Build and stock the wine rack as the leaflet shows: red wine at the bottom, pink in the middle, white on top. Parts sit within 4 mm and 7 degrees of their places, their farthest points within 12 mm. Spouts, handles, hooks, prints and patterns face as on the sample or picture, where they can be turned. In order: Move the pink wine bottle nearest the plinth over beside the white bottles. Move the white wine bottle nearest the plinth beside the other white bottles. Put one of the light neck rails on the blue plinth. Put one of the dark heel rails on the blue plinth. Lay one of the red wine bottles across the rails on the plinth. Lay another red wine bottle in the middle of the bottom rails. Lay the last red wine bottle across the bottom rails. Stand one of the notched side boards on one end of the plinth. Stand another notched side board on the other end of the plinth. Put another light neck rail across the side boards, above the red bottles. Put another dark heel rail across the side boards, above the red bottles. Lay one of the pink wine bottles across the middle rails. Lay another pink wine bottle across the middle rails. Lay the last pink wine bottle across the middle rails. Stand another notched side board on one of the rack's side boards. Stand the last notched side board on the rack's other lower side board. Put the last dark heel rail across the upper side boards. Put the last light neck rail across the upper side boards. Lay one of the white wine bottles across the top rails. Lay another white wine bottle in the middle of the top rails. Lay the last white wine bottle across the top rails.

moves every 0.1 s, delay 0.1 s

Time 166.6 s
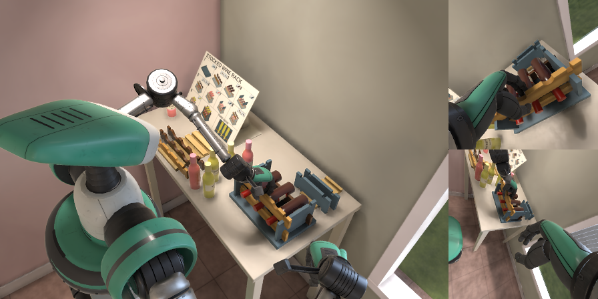C544 R551690350500600500517500599025t515527624i524567625m506567625r490540566l478539559e503696285 L532736443505600500418504444026t515474624i524433625m506433625r490460566l479461560e449658484

Le491548511
Le490550507
L500500501e490550503
L500500501e490549498
Le490548494
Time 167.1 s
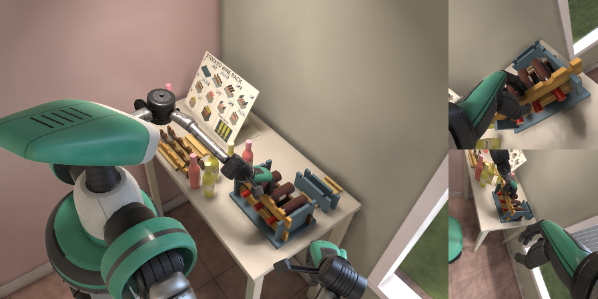C544 R551690350500600500517500599025t515527624i524567625m506567625r490540566l478539559e503697285 L532736443505600500417504444026t515474624i524433625m506433625r490460566l479461560e444683486

L499500500e491546489
Le491546485
L499501500e492545481
L500501500500499500500e492543477
L500501500e493540472
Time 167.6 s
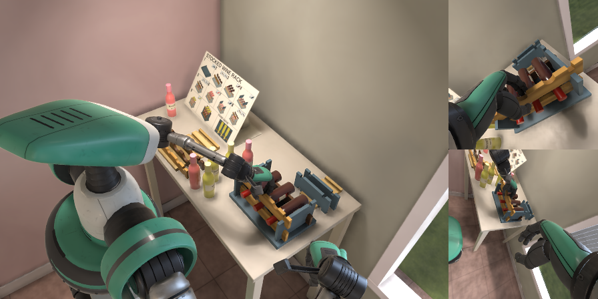C544 R551690350500600500517500599025t515527624i524567625m506567625r490540566l478539559e503697285 L532736443505600500417504444026t515474624i524433625m506433625r490460566l479461560e440706478

Le493538469
L499501500500500500500e493536465
Le494533462
L499500499e494529458
L499501499e495524459
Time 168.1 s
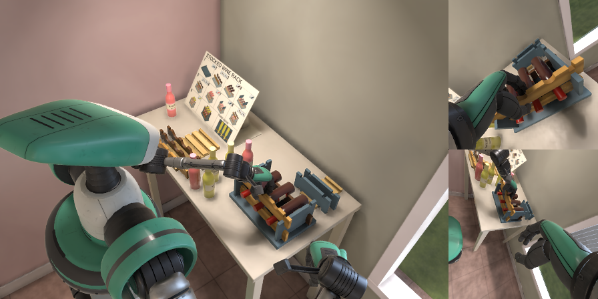C544 R551690350500600500517500599025t515527624i524567625m506567625r490540566l478539559e503696285 L532736443505600499418504443026t515474624i524433625m506433625r490460566l479461560e437723460

L499501500e497514473
Le500505489
hold
L500500500500500500500
hold
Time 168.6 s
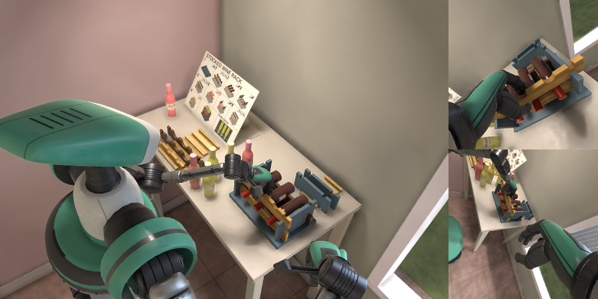C544 R551690350500600500517500599025t515527624i524567625m506567625r490540566l478539559e503696285 L532736443505600500418504443026t515474624i524433625m506433625r490460566l479461560e436727453

L500497500t500503500i500497500m500497500
L500491500e505495505
L498483502m500497500e507491513
L493474508e506485524
L485469518500500501500e501480536
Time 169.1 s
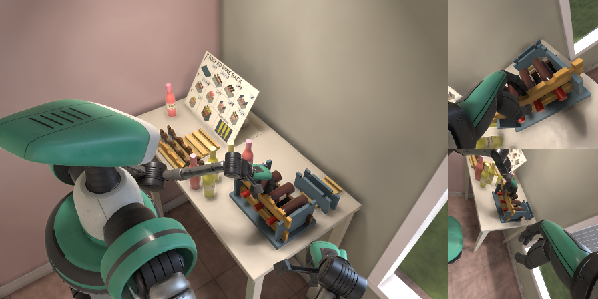C544 R551690350500600500517500599025t515527624i524567625m506567625r490540566l478539559e503697285 L531732444505600500418504443032t515477624i524430625m506430625r490460566l479461560e438724458

L474469530500499501500e490481541
L465475539e478489537
L459481544499499501500
L457487546
L457492548500499502500
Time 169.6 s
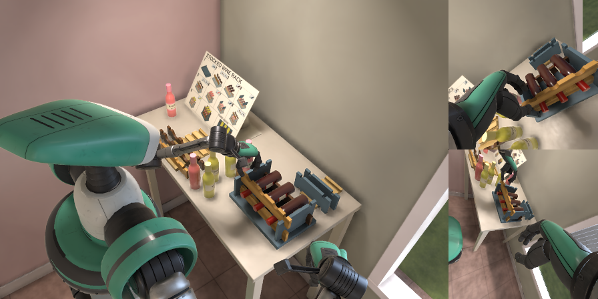C544 R551690350500600500517500599025t515527624i524567625m506567625r490540566l478539559e503697285 L516719461504600500418503442033t515477624i524430625m506430625r490460566l479461560e426719475

L457496549
L456500549
L455503549500500501500
L456505549500499502500
L457508548
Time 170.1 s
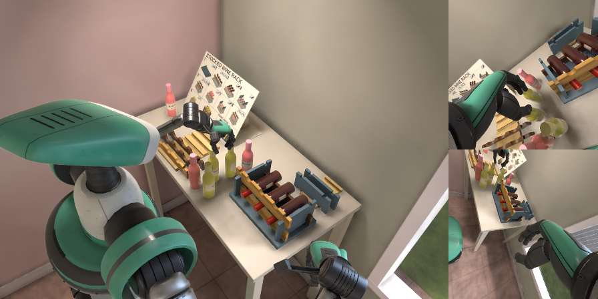C544 R551690350500600500517500599025t515527624i524567625m506567625r490540566l478539559e503696285 L491719488503600499419502441033t515477624i524430625m506430625r490460566l479461560e400718483

L457511547
L458515546
L459519545500499501500
L461524544
L463528542500499502500
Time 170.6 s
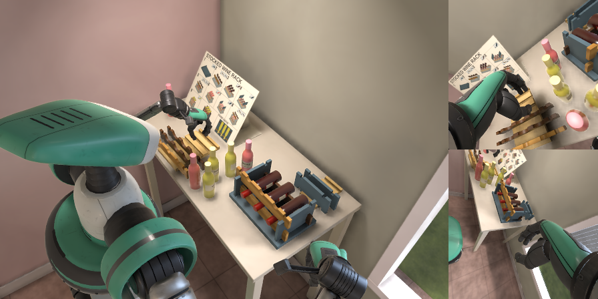C544 R551690350500600500517500599025t515527624i524567625m506567625r490540566l478539559e503696285 L470727512502600499420501441033t515477624i524430625m506430625r490460566l479461560e375715480

L466533538
L470539532500499501500
L476540525500499501500
L484532517
L492520510
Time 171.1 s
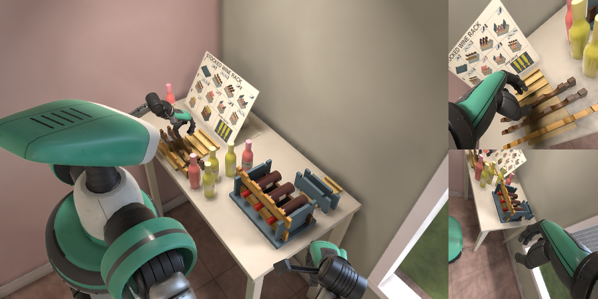C544 R551690350500600500517500599025t515527624i524567625m506567625r490540566l478539559e503696285 L456744526500600499420499440033t515477624i524430625m506430625r490460566l479461560e366717472

L497509504
hold
hold
hold
L502504499t500495500i500503500m500505500
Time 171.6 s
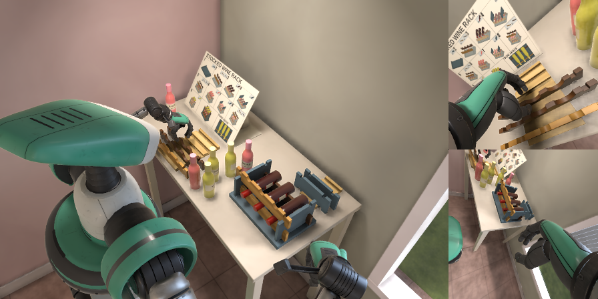C544 R551690350500600500517500599025t515527624i524567625m506567625r490540566l478539559e503696285 L455747528500600499420499439032t515477624i524430625m506430625r490460566l479461560e365717471

L504509499
L505516499500500499500i500503500m500505500
L504521499t500496501i500503501m500504500
L502525499t500497500i500503500
L501524500i500504500
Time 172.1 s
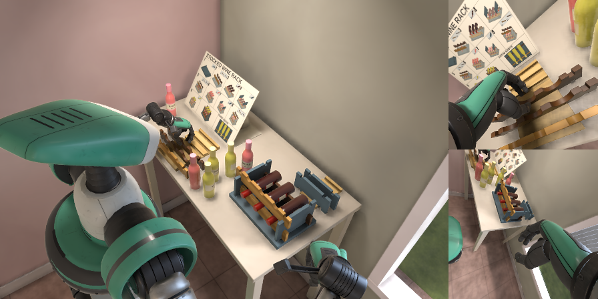C544 R551690350500600500517500599025t515527624i524567625m506567625r490540566l478539559e503696285 L457757527500600499420500440020t515470624i524435625m506437625r490460566l479461560e366719469

L500518500t501493498i499504499m500504499r500500499l500500499
L500511500t500499500i500502500m500501500r499500500l501500500
L500505500t500496499i500501500m500503499r500500499l500500499
Lt499503501m500498500r500500501l500500501
hold
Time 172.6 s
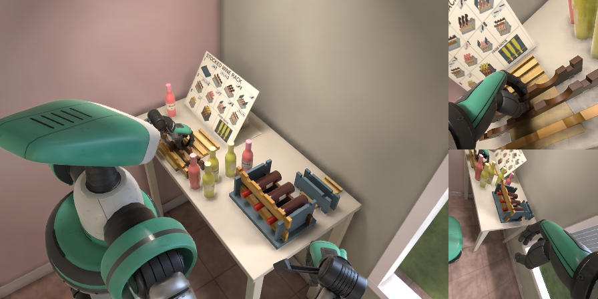C544 R551690350500600500517500599025t515527624i524567625m506567625r490540566l478539559e503696285 L457762527500600499420500439014t515467624i524437625m506439625r490460566l479461559e367721468

hold
Lt500496500i500504500m500504500
hold
Lt500495500i500504500
Lt500496500i500504500m500504500
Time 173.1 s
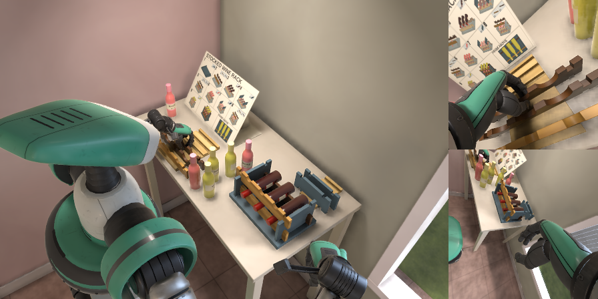C544 R551690350500600500517500599025t515527624i524567625m506567625r490540566l478539559e503696285 L457761527500600499420500439010t515466624i524441625m506441625r490460566l479461560e367721468

Lt500501500i500505500m500499500
Lt501494498i499502499m500502499r500500499l500500499
Lt502484494i498506497m499506497r500500497l500500497
Lt503474489i498510495m499511495l501500497
Lt503474489i498512495m499512494r500500497
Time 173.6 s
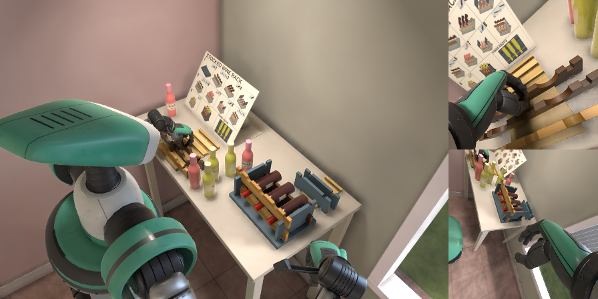C544 R551690350500600500517500599025t515527624i524567625m506567625r490540566l478539559e503696285 L457762527500600499420500439007t515463624i523442625m506442625r490460564l479461558e367721468

Lr500500497l501499497
Lt503476490r500500497
Lr500500497
Lr500500497l500500498
Ll501502499
hold
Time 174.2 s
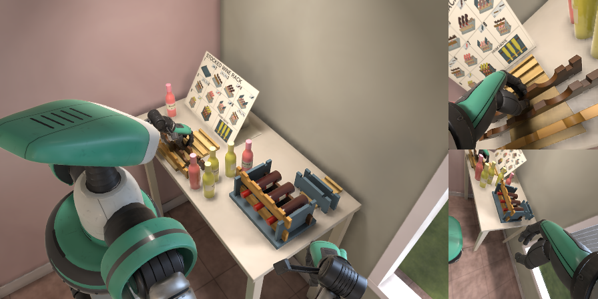C544 R551690350500600500517500599025t515527624i524567625m506567625r490540566l478539559e503696285 L457762527500600499420500439006t515463624i523442625m506442625r490460559l480462554e367721468

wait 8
L500495500
L500489500
L501475500
L502462501
L508448502501500499500
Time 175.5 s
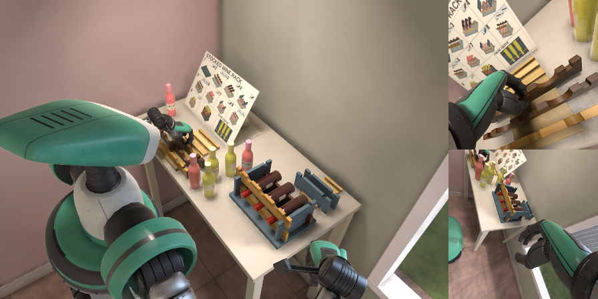C544 R551690350500600500517500599025t515527624i524567625m506567625r490540566l478539559e503696285 L457755527501600499420500439006t515463624i523442625m506442625r490460559l480462554e367719470

L514443503
L523442502501500499500
L529446500501500499500
L534450496501500498500
L537454492501500498500
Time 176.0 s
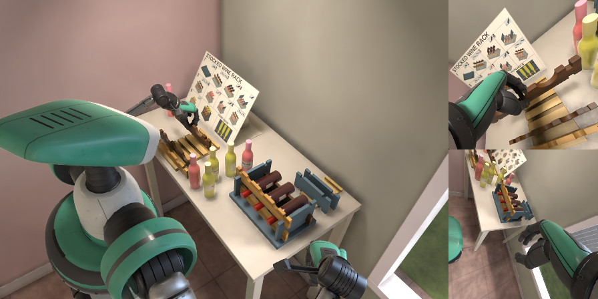C544 R551690350500600500517500599025t515527624i524567625m506567625r490540566l478539559e503696285 L468728528502600501420502440006t515463624i523442625m506442625r490460559l480462554e377712484

L541458488501500498500
L544462484501501498500
L547467480501501498500
L549471477501500498500
L551474474501500497500
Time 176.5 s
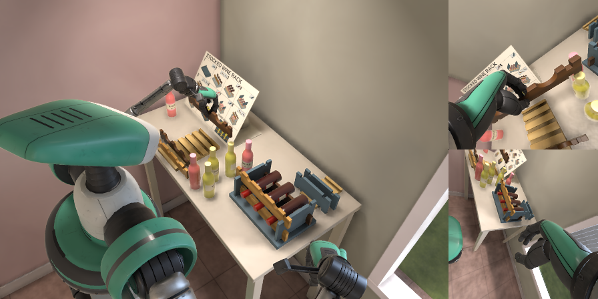C544 R551690350500600500517500599025t515527624i524567625m506567625r490540566l478539559e503696285 L492707520505600503420506440006t515463624i523442625m506442625r490460559l480462554e400707492

L551478471
L551483469502501498500
L551487468502501498500
L550491466502500498500
L550495465501500497500
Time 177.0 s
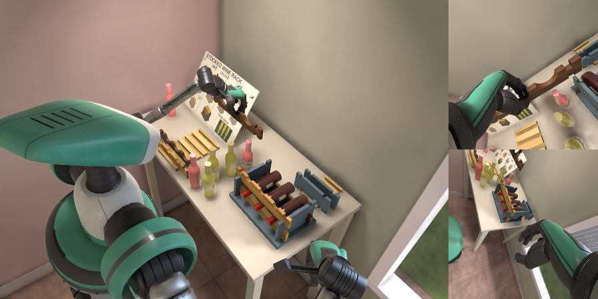C544 R551690350500600500517500599025t515527624i524567625m506567625r490540566l478539559e503696285 L516700506507600505420509441006t515463624i523442625m506442625r490460559l480462554e426703489

L549499463501500497500
L548503462
L546508461502501498500
L543512460502501498500
L540518459502500497500e523495482
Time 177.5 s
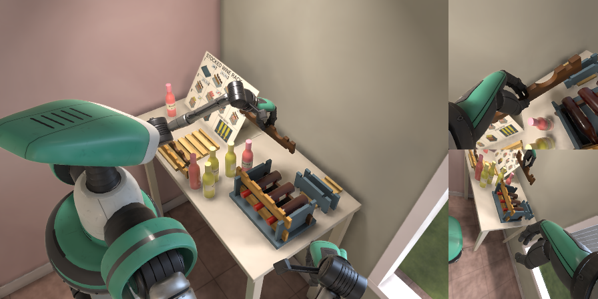C544 R551690350500600500517500599025t515527624i524567625m506567625r490540566l478539559e503696285 L541701487510599508420513442006t515463624i523442625m506442625r490460559l480462554e445700478

L536524460502500497500e518496483
L529533461502500497500e513505481
L521539462501501497500
L511546466501501497500
L503545472
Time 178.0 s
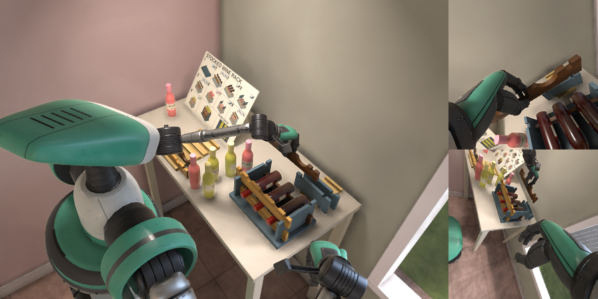C544 R551690350500600500517500599025t515527624i524567625m506567625r490540566l478539559e503696285 L557719465515598511420518443006t515463624i523442625m506442625r490460559l480462554e451703469

L497536481501500498500
L495524488
L496512495
hold
hold
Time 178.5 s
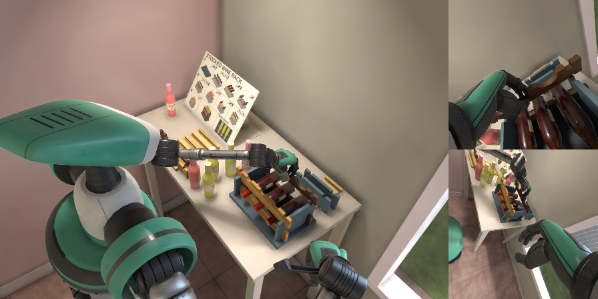C544 R551690350500600500517500599025t515527624i524567625m506567625r490540566l478539559e503696285 L555730459517598512420520443006t515463624i523442625m506442625r490460559l480462554e449709466

hold
L499502499502501499500
L499504497504502498500
L499505497504502498500
L500503499
